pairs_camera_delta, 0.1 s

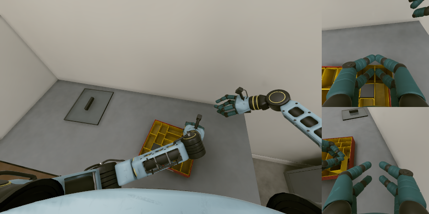R 293 -3 638, -66 9 75, 47 -73 50, 15, tips 19 -16 131, 19 16 131, -19 16 131, -19 -16 131. L 164 106 636, 25 -11 96, 93 30 -21, 0, tips 19 6 131, 19 -7 130, -19 -9 131, -19 6 131. Base. Head 3 56. Camera 707, 0 -56 -83

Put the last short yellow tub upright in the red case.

R: position x=+0 y=+0 z=+0 grip=-1 thumb thumb_x=+0 thumb_y=+0 thumb_z=+0 index index_x=+0 index_y=+0 index_z=+0 middle middle_x=+0 middle_y=+0 middle_z=+0 ring ring_x=+0 ring_y=+0 ring_z=+0 | L: position x=+0 y=+4 z=+6 rotation rx=-0.5 ry=+0.5 rz=+0.3 thumb thumb_x=+0 thumb_y=-2 thumb_z=-1 index index_x=+0 index_y=+4 index_z=-1 middle middle_x=+0 middle_y=+5 middle_z=-2 ring ring_x=+0 ring_y=-5 ring_z=-3 | base forward=+0 left=+0 turn_left=+0.0 | head pan=+0.0 tilt=-0.1
